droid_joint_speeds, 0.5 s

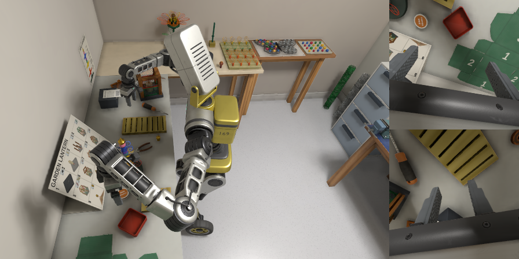R joints 85 50 -77 106 88 -99 75, 437 -219 982, 2 -2 -100, 34 94 -1, 44. L joints 143 78 -113 107 -71 115 -130, 335 396 1139, 0 0 -100, -33 94 0, 110. Torso joints 406. Base. Camera 87 781 1925, -2 -65 -76, -100 -4 5

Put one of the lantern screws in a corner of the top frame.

[-0.02, -0.20, -0.01, 0.01, -0.04, 0.02, -0.06, 0.60, 0.00, 0.00, 0.00, 0.00, 0.00, 0.00, 0.00, 0.00, 0.000, 0.000, 0.000, 0.000]
